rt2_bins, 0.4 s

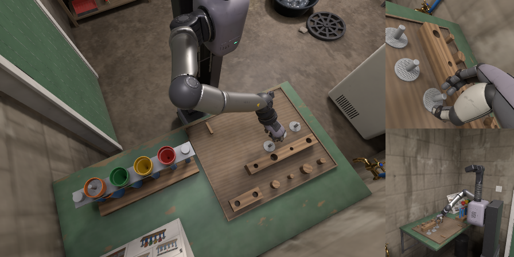R 484 -6 83, 0 0 -100, 94 34 0, 27, tips 12 20 104, 20 59 106, 6 59 105, -8 34 55. Base. Camera 574 -400 869, -33 15 -93, 49 87 -3

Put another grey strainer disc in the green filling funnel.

0 132 126 130 128 128 153 170 128 128 128 128 128 128 128 128 128 128 128 128 128 128 128
